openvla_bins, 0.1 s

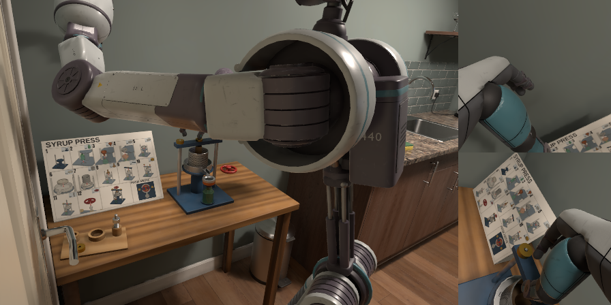R -151 -79 1257, -9 92 38, -97 -16 17, 25, tips 22 27 153, 22 91 154, 9 54 92. L -472 -376 1070, -8 93 36, 56 35 -75, 119, tips 21 14 152, 30 -130 154, 6 -130 154. Base. Camera 705, 8 -93 -37

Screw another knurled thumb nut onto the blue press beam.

119 130 116 128 128 128 48 128 120 129 127 135 129 128 129 132 128 128 128 128 128 128 255 128 128 128 128 128 128 128 128 128 128 128 128
